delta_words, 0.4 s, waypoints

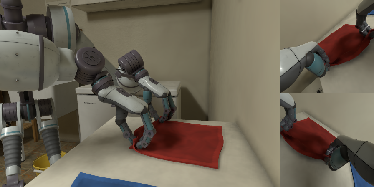R -23 239 529, 4 100 -2, 93 -5 -37, 3, tips 24 55 146, 30 76 151, 6 80 151. L 63 239 731, 5 100 -2, -88 5 47, 2, tips 24 -55 145, 30 -76 151, 6 -79 151. Camera 259, -1 19 98, 100 3 0

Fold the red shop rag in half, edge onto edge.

R left 5 up 8 away 2 tipaway 0 close 3t501516495i499481495m500489499 L left 5 up 8 away 2 tipaway 0 close 2t501485495i499518495m500511499
